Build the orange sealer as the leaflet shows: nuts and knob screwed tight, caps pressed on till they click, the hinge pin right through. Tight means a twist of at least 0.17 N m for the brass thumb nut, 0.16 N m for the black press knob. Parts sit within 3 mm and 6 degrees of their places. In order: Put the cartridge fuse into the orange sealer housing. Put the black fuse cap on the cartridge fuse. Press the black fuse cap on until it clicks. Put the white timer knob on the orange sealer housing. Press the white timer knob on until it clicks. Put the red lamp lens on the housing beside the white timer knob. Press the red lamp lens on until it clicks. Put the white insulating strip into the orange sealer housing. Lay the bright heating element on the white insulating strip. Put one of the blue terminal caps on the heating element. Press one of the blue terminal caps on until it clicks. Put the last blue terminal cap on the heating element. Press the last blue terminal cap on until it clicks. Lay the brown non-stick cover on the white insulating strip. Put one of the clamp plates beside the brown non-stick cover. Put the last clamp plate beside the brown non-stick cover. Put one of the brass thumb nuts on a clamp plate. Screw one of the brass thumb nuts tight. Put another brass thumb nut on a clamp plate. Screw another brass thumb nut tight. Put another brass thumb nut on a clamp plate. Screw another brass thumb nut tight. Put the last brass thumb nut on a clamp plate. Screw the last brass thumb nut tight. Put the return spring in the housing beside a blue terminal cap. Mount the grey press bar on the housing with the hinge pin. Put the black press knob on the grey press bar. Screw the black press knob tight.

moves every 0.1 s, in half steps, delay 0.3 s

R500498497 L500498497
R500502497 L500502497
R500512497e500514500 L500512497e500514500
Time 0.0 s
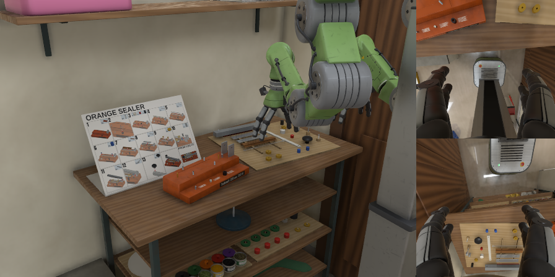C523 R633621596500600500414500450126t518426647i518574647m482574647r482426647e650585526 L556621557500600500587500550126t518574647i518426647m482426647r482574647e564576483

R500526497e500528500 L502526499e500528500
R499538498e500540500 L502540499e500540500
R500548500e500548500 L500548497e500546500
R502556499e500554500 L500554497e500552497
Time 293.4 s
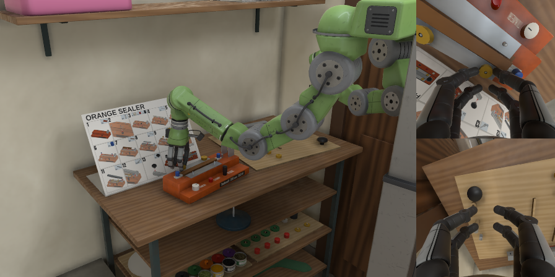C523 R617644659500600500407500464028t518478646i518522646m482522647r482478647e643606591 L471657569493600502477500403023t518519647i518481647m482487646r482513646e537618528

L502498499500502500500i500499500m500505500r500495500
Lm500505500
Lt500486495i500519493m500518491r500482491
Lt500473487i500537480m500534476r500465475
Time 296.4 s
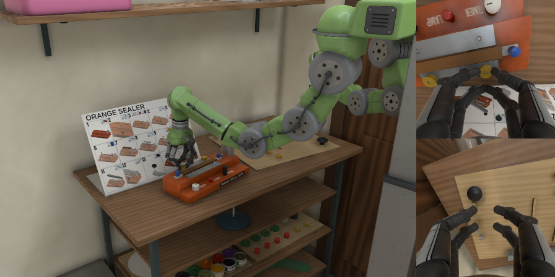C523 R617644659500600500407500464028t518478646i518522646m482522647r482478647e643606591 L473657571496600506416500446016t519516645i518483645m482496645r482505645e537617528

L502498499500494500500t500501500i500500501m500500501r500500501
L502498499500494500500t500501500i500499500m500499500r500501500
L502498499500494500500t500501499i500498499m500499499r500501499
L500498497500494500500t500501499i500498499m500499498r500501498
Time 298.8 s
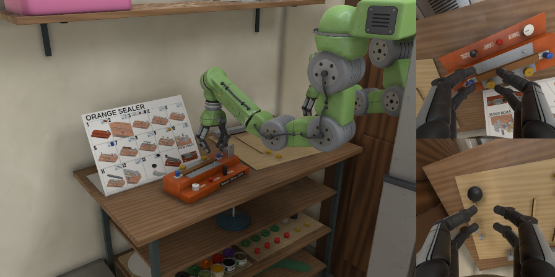C523 R617644659500600500407500464028t518478646i518522646m482522647r482478647e643606591 L506643578499600500406499466035t519525646i518475646m482475647r482526647e556610526

L612522570500548497500
L607530576500546497500
L603536579502542499500
L601542578502540499500
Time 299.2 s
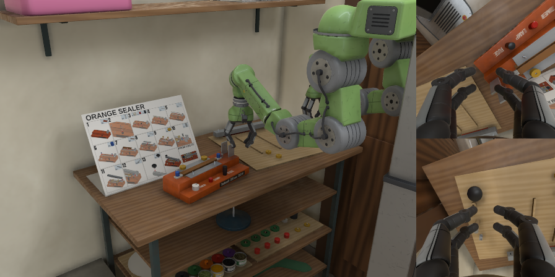C523 R617644659500600500407500464028t518478646i518522646m482522647r482478647e643606591 L531644590499600500400499498035t519525646i518475646m482475647r482526647e567610527

L599546577502540499500
L600552574502538499500
L594554571504536499500
L578552556504532499500
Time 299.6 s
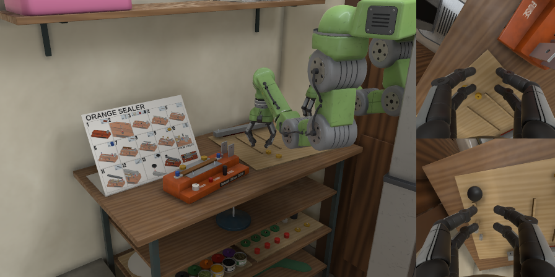C523 R617644659500600500407500464028t518478646i518522646m482522647r482478647e643606591 L552652606500600499404500529035t519525646i518475646m482475647r482526647e572614536

L558548541504524499500
L532530521503514498500
hold
hold
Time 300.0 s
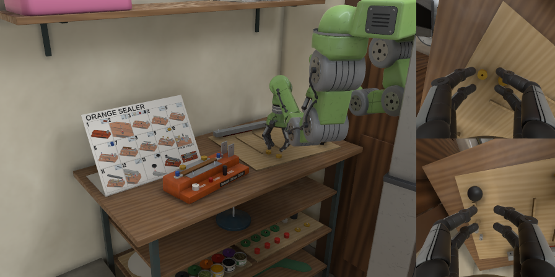C523 R617644659500600500407500464028t518478646i518522646m482522647r482478647e643606591 L571663621499600499415500552035t519525646i518475646m482475647r482526647e578617546

hold
hold
hold
L499500498
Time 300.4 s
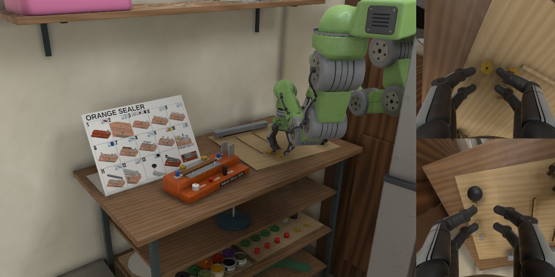C523 R617644659500600500407500464028t518478646i518522646m482522647r482478647e643606591 L575667623500600499418501557035t519525646i518475646m482475647r482526647e580617548

hold
hold
hold
hold
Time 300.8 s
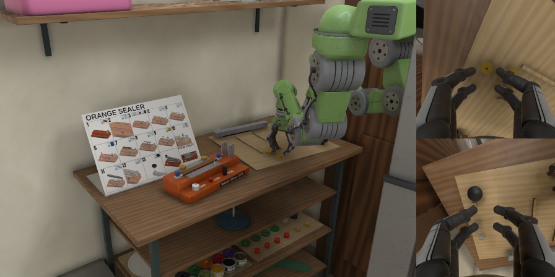C523 R617644659500600500407500464028t518478646i518522646m482522647r482478647e643606591 L575667624500600500418500557035t519525646i518475646m482475647r482526647e580617548

hold
L499498498
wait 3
L499516498
L499530498
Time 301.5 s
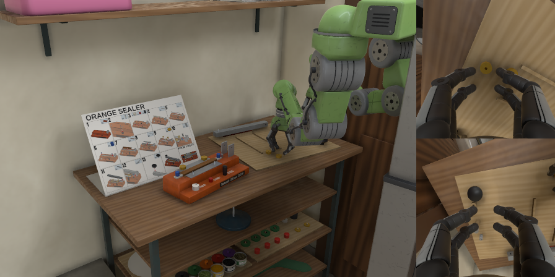C523 R617644659500600500407500464028t518478646i518522646m482522647r482478647e643606591 L575667624501600500418500557035t519525646i518475646m482475647r482526647e579617548

L499524498
hold
hold
hold
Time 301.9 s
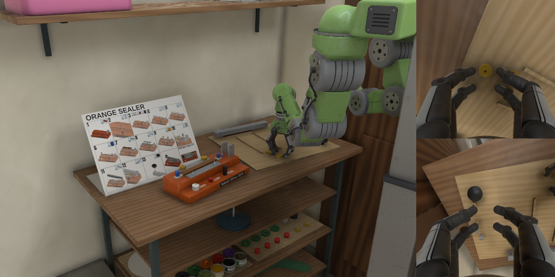C523 R617644659500600500407500464028t518478646i518522646m482522647r482478647e643606591 L575671624501600500418501557035t519525646i518475646m482475647r482526647e579618548

hold
Lt500498500i500502500m500503500r500497500
Lt500495500i500505500m500505500r500495500
Lr500495500
Lt500495500i500505500m500505500r500495500
Lt500495500i500505500m500505500r500495500
Lt500495500i500505500m500505500r500495500
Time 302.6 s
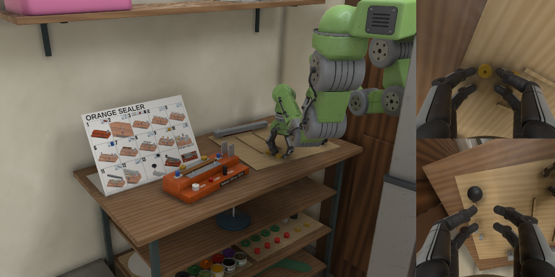C523 R617644659500600500407500464028t518478646i518522646m482522647r482478647e643606591 L574671624501600500418500557031t519523646i518476646m482477647r482524647e579618547

Lt500495500i500505500m500505500r500495500
Lt500501500i500499500m500505500r500495500
Lm500505500r500495500
Lm500505500r500495500
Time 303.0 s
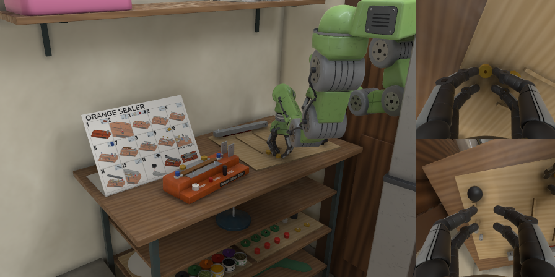C523 R617644659500600500407500464028t518478646i518522646m482522647r482478647e643606591 L574671624501600500418500557021t519518647i518481647m482482647r482518647e579618547

Lm500505500r500494500
Lm500505500r500494500
Lm500505500r500494500
Lm500505500r500495500
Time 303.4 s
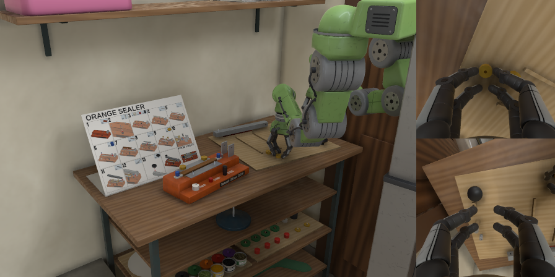C523 R617644659500600500407500464028t518478646i518522646m482522647r482478647e643606591 L574671624500600500418501557023t519519647i518480647m482488647r482512647e579618547

Lt500496499i500505498m500504498r500496498
Lt500492498i500511497m500509496r500491495
Lt500498500i500501500m500503499r500498499
Lt500497499i500504499m500506498r500494498
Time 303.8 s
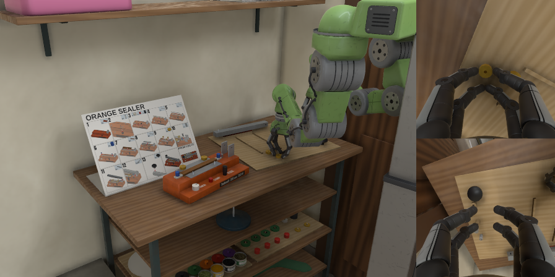C523 R617644659500600500407500464028t518478646i518522646m482522647r482478647e643606591 L574671624501600500418500557023t519519647i518480647m482492647r482507647e579618547

Lt500494498i500509497m500511496r500489496
Lt500491496i500514495m500515493r500484493
hold
hold
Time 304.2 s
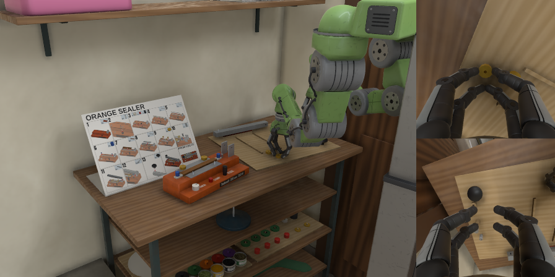C523 R617644659500600500407500464028t518478646i518522646m482522647r482478647e643606591 L574671624500600500418500557021t519517647i518481647m482493647r482506647e579618547

L495478494501490502500
L488458489501478502500
L477454480500460500500
L465460472499442498500
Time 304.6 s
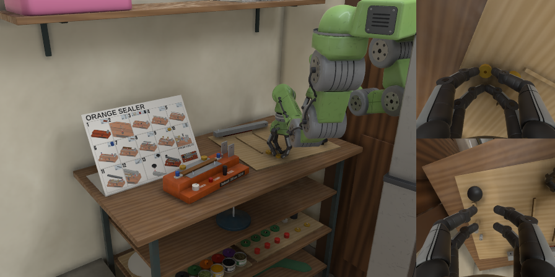C523 R617644659500600500407500464028t518478646i518522646m482522647r482478647e643606591 L574671624501600500418501557019t519516646i518482646m482494647r482505647e579618547

L450456463499426498500
L440450456498416501500
L436450451498412501500
L436452451498410501500
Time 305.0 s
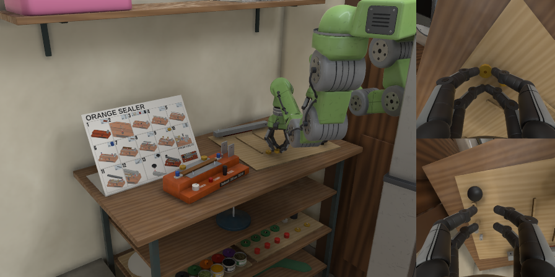C523 R617644659500600500407500464028t518478646i518522646m482522647r482478647e643606591 L570663621500600500406500533019t519516646i518482646m482494647r482505647e578618545

L437456453499410498500
L437462453499410498500
L438468454497412500500
L440472453498412501500
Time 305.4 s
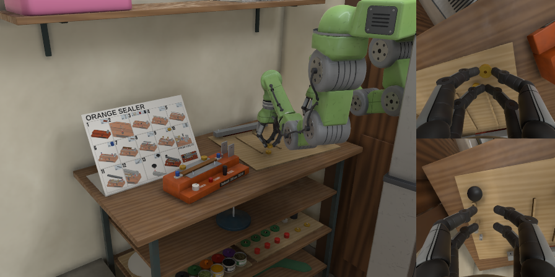C523 R617644659500600500407500464028t518478646i518522646m482522647r482478647e643606591 L557653611500600501404500473019t519516646i518482646m482494647r482505647e573617540

L440476453498412501500
L440480453498412501500
L440484453497412500500
L438488454500412500500
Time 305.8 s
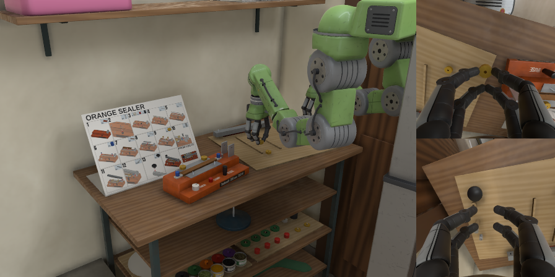C523 R617644659500600500407500464028t518478646i518522646m482522647r482478647e643606591 L545646602500600501439501421019t519516646i518482646m482494647r482505647e569612535

L438492454500412500500
L440496453500412500500
L440502453498412501500
L440506453498412501500
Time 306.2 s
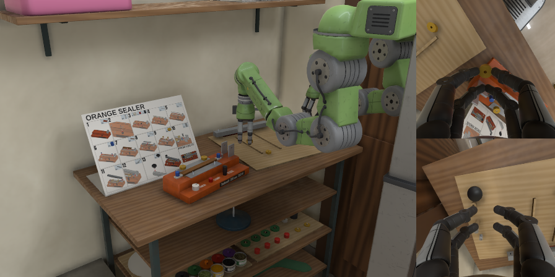C523 R617644659500600500407500464028t518478646i518522646m482522647r482478647e643606591 L532643593500600500498500400019t519516646i518482646m482494647r482505647e566609530

L440510453498412501500
L438512454500412500500
L442514456500412500500
L452516462500418503500
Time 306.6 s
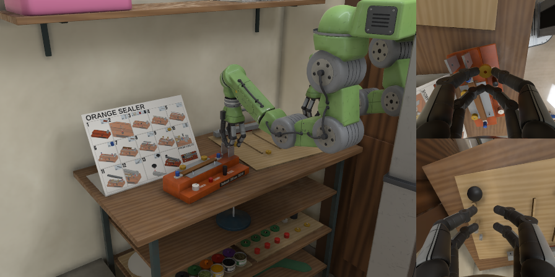C523 R617644659500600500407500464028t518478646i518522646m482522647r482478647e643606591 L519644584500600500558500419019t519516646i518482646m482494647r482505647e562609526

L465532472500440503500
L477544480501464502500
L488532489500484500500
hold
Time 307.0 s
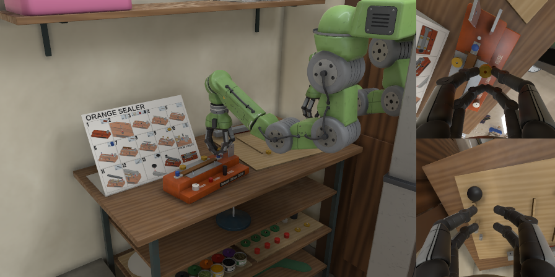C523 R617644659500600500407500464028t518478646i518522646m482522647r482478647e643606591 L507647575501600500595499468019t519516646i518482646m482494647r482505647e558612524

hold
hold
hold
hold
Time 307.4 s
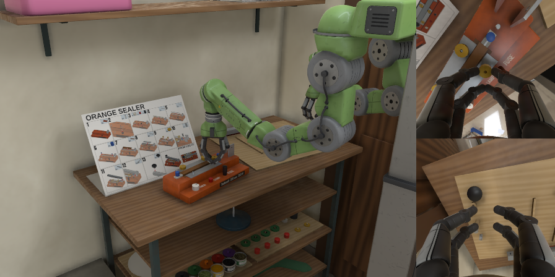C523 R617644659500600500407500464028t518478646i518522646m482522647r482478647e643606591 L504653573501600500599499485019t519516646i518482646m482494647r482505647e556617524

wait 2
L500502497
L502506499
L500508500
L500504500
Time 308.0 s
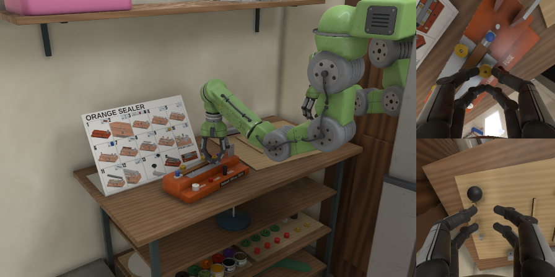C523 R617644659500600500407500464028t518478646i518522646m482522647r482478647e643606591 L504653573500600500599500484019t519516646i518482646m482494647r482505647e556617524

L500504497e500498500
Le500496500
L502504496
L500504497
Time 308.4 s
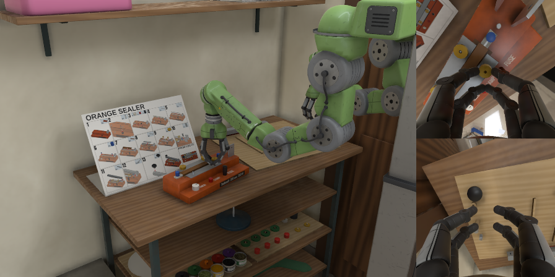C523 R617644659500600500407500464028t518478646i518522646m482522647r482478647e643606591 L504655573500600500599500484019t519516646i518482646m482494647r482505647e556619524

L502504499
L502506499
L502508499
hold
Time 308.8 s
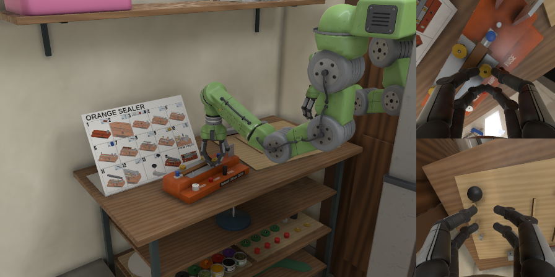C523 R617644659500600500407500464028t518478646i518522646m482522647r482478647e643606591 L503656573500600500599500484019t519516646i518482646m482494647r482505647e557619523

L500500497
L500500497
hold
L499498498500514500500
L491496502500558500500
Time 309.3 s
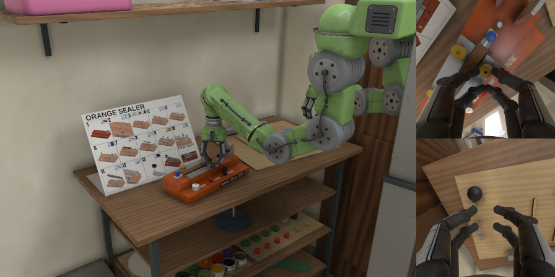C523 R617644659500600500407500464028t518478646i518522646m482522647r482478647e643606591 L504657573500600500599500484018t519517646i518482646m482494647r482505647e557620523

L485496507500602500500
L485496510501622502500
L487496513501624502500
L491496515500624500500
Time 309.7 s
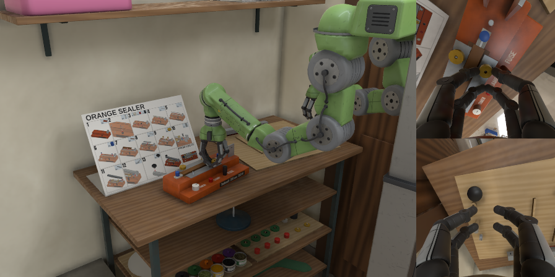C523 R617644659500600500407500464028t518478646i518522646m482522647r482478647e643606591 L502657573500600500591499459019t519517646i518483646m482494647r482505647e556619523

L495496517500624500500
L500496516500624500500
L504496518503624500500
L502500519503626500500r500475489
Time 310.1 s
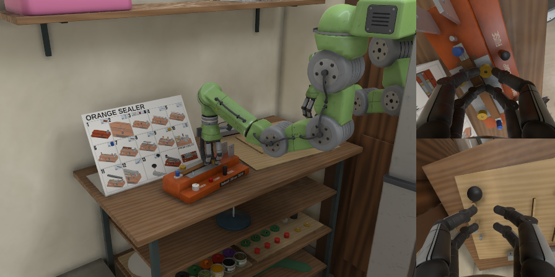C523 R617644659500600500407500464028t518478646i518522646m482522647r482478647e643606591 L500657576500600499525499403019t519517646i518483646m482494646r482505647e554614525

L500502523503628500500t500496499i500515495m500502500
L500500523501628502500t500498500r500470487
L506500521503628500500t500498500m500503499r500474488
L516498520504618499500t500498500
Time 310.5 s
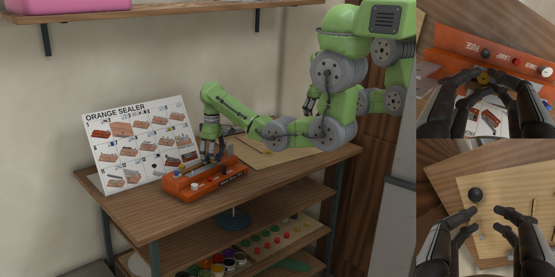C523 R617643658500600500407500464028t518478646i518522646m482522647r482478647e643606591 L502656578501600499442500419004t519509643i518489644m482507641r482516651e554611526

L501502502498458501500t500498500i500503500m500501500 B500500500
L495508491496412501500i500503499m500504499r500473488
Lt500498499m500505498r500477489
L501510489r500480490
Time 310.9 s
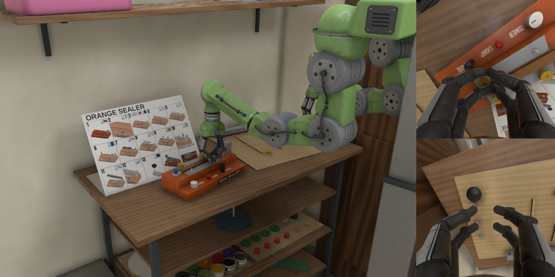C523 R616644658500600500407500464028t518478646i518522646m482522647r482478647e643606591 L502656581500600500402500482000t519508644i518494643m482505641r482514650e555607527

Lt500497499i500503499m500506497r500480490
Lt500503502i500495502m500498502r500490495
Lm500497502
hold
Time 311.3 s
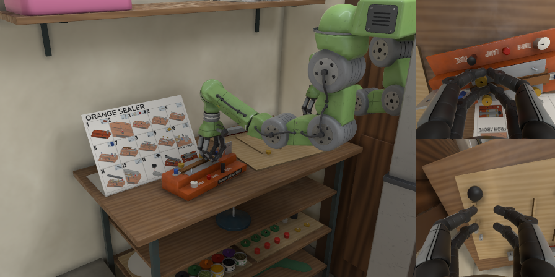C523 R617644659500600500407500464028t518478646i518522646m482522647r482478647e643606591 L501656580499600499416499446000t519508644i518494643m482502642r482510649e555609527

Lt500500499i500501500m500499501r500488495
L503506500500496497500t500501500i500499500m500495502r500492496
L502502506503492498500t500505500i500495501m500485503r500502497
L502496506502490499500t500509501i500490502m500477504r500511498
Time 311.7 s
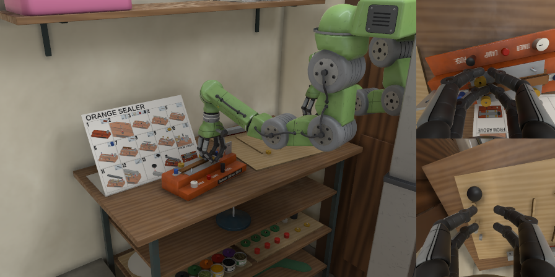C523 R616644659500600500407500464028t518478646i518522646m482522647r482478647e643606590 L501656580499600499416499446004t519510646i518490645m482501642r482511649e555609527

L504488502500486500500t500509501i500490502m500476504r500512499
L502488493500456500500m500478504
L499492486500418500500t500502501m500487503r500504500
L496496482500394500500m500498501
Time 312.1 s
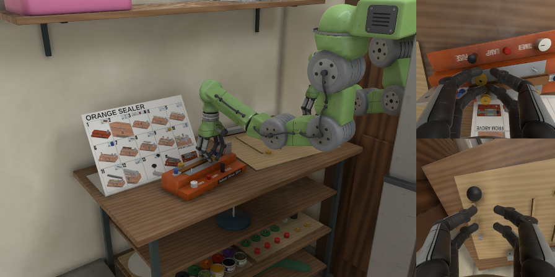C523 R616644658500600500407500464028t518478646i518522646m482522647r482478647e643606590 L501655581500600500419500442016t519516646i518485646m482490643r482515647e554609527

L496498482500388500500m500503500
L498500484500388500500m500505500r500499500
L500500484500388500500
L504498486500390500500e499510496
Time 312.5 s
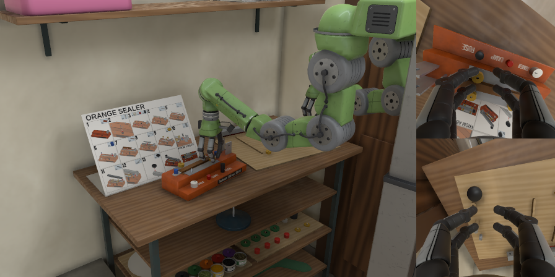C523 R616644659500600500407500464028t518478646i518522646m482522647r482478647e643606590 L501654579500600500465500406024t519520647i518480646m482475647r482522647e554611527

L507498487500390500500e504502492
L510498487500388500500m500501500r500499500e507500492
L511500488500388500500m500501500
L513502490500388500500
